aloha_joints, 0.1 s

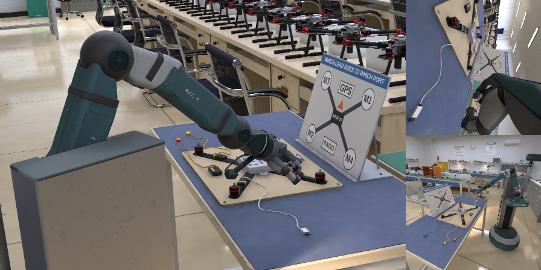R joints 94 17 115 -10 -59, 0 -600 123, -54 -47 -69, 63 -77 3, 13, tips 17 27 106, 18 67 108, 7 44 74. Torso joints 529. Base. Camera -1004 479 705, 75 -59 -30, -63 -77 -6
[1.634, 0.297, 2.012, -0.172, -1.022, 0.13, 0.017, 0.027, 0.106, 0.018, 0.067, 0.108, 0.007, 0.044, 0.074, 0.529, 0.000, 0.000, 0.000]

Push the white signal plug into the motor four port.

[1.634, 0.297, 2.012, -0.172, -1.022, 0.13, 0.017, 0.027, 0.106, 0.017, 0.067, 0.108, 0.007, 0.044, 0.073, 0.529, 0.030, -0.001, -0.054]
